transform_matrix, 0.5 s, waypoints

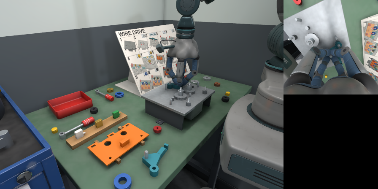R 372 -63 107, 2 -2 -100, 28 -96 3, 5, tips 0 -12 157, 12 0 158, 0 12 158, -12 0 158. Base. Camera 133 524 364, 52 -72 -45, -82 -58 -1
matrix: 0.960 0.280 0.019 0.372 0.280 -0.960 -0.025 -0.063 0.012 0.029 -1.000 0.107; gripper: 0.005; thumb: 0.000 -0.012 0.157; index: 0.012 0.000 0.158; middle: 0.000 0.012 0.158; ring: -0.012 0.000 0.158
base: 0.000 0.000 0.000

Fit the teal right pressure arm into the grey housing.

matrix: 0.960 0.280 0.020 0.372 0.281 -0.960 -0.025 -0.063 0.012 0.029 -0.999 0.106; gripper: 0.020; thumb: 0.000 -0.018 0.157; index: 0.020 0.000 0.158; middle: 0.000 0.020 0.157; ring: -0.019 0.000 0.157
